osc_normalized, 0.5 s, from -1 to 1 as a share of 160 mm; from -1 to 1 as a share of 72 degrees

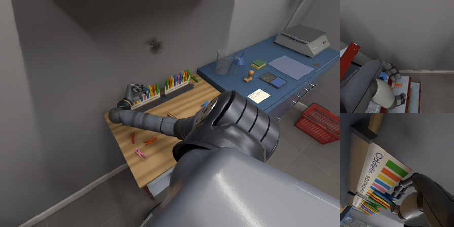R 512 -486 134, -40 -91 -6, 91 -41 2, 13, tips 15 30 124, 23 58 125, 6 59 125, -10 43 55, -22 42 51. L 551 350 211, 0 0 -100, -98 -19 0, 36, tips 15 -21 124, 24 -72 125, 6 -73 125, -10 -40 66, -21 -39 60. Base. Head -58 52. Camera 90 -64 664, 33 -53 -79, -85 -53 0

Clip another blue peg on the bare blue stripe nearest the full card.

[0.002, 0.007, 0.012, 0.000, 0.000, 0.000, 0.61, -0.011, -0.097, 0.021, 0.008, 0.064, 0.018, 0.002, 0.045, 0.014, 0.000, 0.000, 0.000, 0.000, 0.000, 0.000, 0.000, 0.000, 0.000, 0.000, 0.000, 0.000, 0.25, 0.000, 0.000, 0.000, 0.000, 0.000, 0.000, 0.000, 0.000, 0.000, 0.000, 0.000, 0.000, 0.000, 0.000, 0.000, 0.000, 0.000, 0.000, 0.000, 0.000]
